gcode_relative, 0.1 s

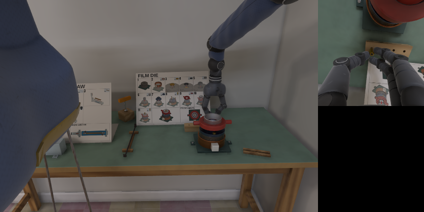R 778 -546 908, 0 -1 -100, -18 98 -1, 2, tips 0 -14 176, 15 15 179, -15 6 176. Base. Camera -254 -434 1410, 90 15 -41, 15 -99 -4

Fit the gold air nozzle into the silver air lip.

G91 G1 X-0.1 Y-0.1 Z10.9 A0.0 B0.0 C0.0 S0.0
